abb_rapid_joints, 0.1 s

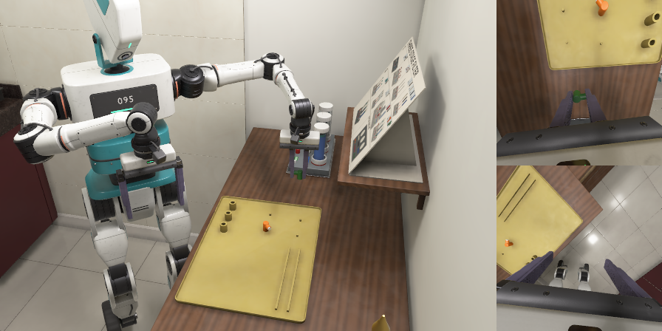R joints 95 7 -75 70 -91 107 -117, 508 -15 252, 0 0 -100, 0 -100 0, 128. L joints 63 93 -70 105 88 -87 -20, 335 518 107, -6 4 -100, -53 -85 -1, 30. Torso joints 391. Base. Camera 1507 -177 985, -78 34 -53, 40 91 -1
T_ROB_R: MoveAbsJ [94.6,7.4,-74.7,69.7,-91.2,106.5,-117.2], vmax, fine, tool0;
T_ROB_R: g_MoveTo 128.0;
T_ROB_L: MoveAbsJ [63.3,93.1,-70.1,105.2,87.9,-86.9,-19.6], vmax, fine, tool0;
T_ROB_L: g_MoveTo 30.4;
Set_torso [391.2];
Set_base [0.0,0.0,0.0];

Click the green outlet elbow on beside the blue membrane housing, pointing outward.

T_ROB_L: MoveAbsJ [62.7,96.7,-70.4,106.5,89.6,-85.8,-12.6], vmax, fine, tool0;
T_ROB_L: g_MoveTo 17.9;
Set_base [0.0,0.1,0.0];
